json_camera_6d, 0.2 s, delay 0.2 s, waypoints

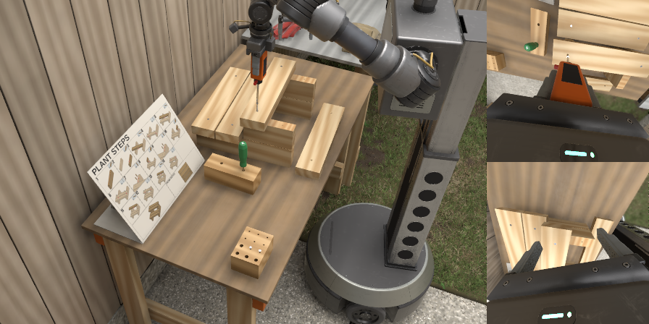R 198 -478 1957, -1 72 70, 100 -3 4, 106. L 51 -306 1663, -1 71 70, 41 -64 65, 42. Base. Camera 1338, 0 -72 -70
{"right": {"position": [0.198, -0.478, 1.957], "rotation": [-0.050, -0.698, 0.714, 0.999, -0.031, 0.039], "gripper": 0.106}, "left": {"position": [0.051, -0.306, 1.663], "rotation": [-0.912, -0.296, 0.284, 0.410, -0.636, 0.654], "gripper": 0.042}, "base": [0.000, 0.000, 0.000]}

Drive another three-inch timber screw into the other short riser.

{"right": {"position": [0.194, -0.478, 1.958], "rotation": [-0.042, -0.701, 0.712, 0.999, -0.029, 0.030], "gripper": 0.106}, "left": {"position": [0.048, -0.291, 1.675], "rotation": [-0.910, -0.288, 0.297, 0.414, -0.639, 0.648], "gripper": 0.026}, "base": [0.000, 0.000, 0.000]}
